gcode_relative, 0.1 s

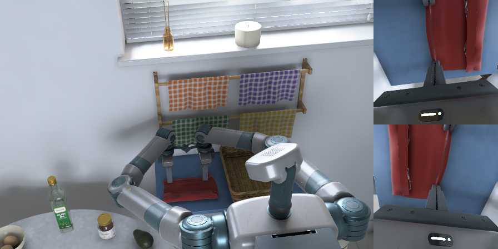R 687 144 13, 0 0 -100, 100 0 0, 2. L 696 312 13, 0 0 -100, -100 0 0, 2. Base. Camera -752 311 1364, 81 -5 -58, -10 -99 -5

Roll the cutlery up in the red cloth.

T1 G91 G1 X-1.1 Y0.1 Z-0.5 A0.0 B0.0 C0.0 S5.4
T2 G91 G1 X-1.1 Y0.2 Z-0.5 A0.0 B0.0 C0.0 S3.9
